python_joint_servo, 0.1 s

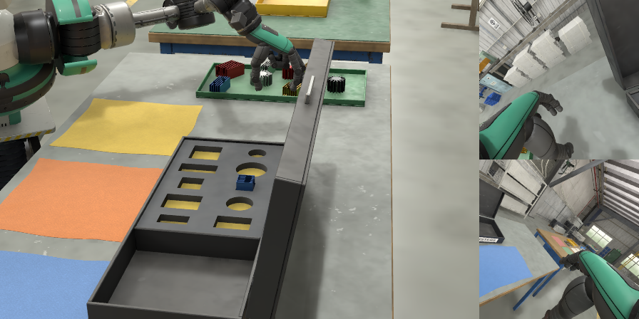R joints 20 111 42 125 87 -68 53, 498 -250 316, 43 0 -90, 90 0 43, 96, tips 15 -12 123, 21 106 124, 4 106 125, -13 107 122, -28 104 102. L joints 106 101 -68 112 61 -101 73, 425 569 125, 0 0 -100, -32 -95 0, 59, tips 15 -10 124, 24 -84 125, 6 -84 125, -10 -40 66, -21 -39 59. Torso joints 118. Base. Camera 1809 -104 719, -82 35 -45, 39 92 -1
right.servo_j([0.348, 1.934, 0.726, 2.188, 1.517, -1.183, 0.919])
right.gripper.move(0.096)
right.move_thumb(0.015, -0.012, 0.123)
right.move_index(0.021, 0.106, 0.124)
right.move_middle(0.004, 0.106, 0.125)
right.move_ring(-0.013, 0.107, 0.122)
right.move_little(-0.028, 0.104, 0.102)
left.servo_j([1.852, 1.756, -1.185, 1.949, 1.059, -1.770, 1.279])
left.gripper.move(0.059)
left.move_thumb(0.015, -0.010, 0.124)
left.move_index(0.024, -0.084, 0.125)
left.move_middle(0.006, -0.084, 0.125)
left.move_ring(-0.010, -0.040, 0.066)
left.move_little(-0.021, -0.039, 0.059)
torso.move(0.118)
base.move(0.000, 0.000, 0.000)

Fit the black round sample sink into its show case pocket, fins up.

left.servo_j([1.876, 1.857, -1.208, 1.928, 1.063, -1.728, 1.215])
left.move_index(0.024, -0.083, 0.125)
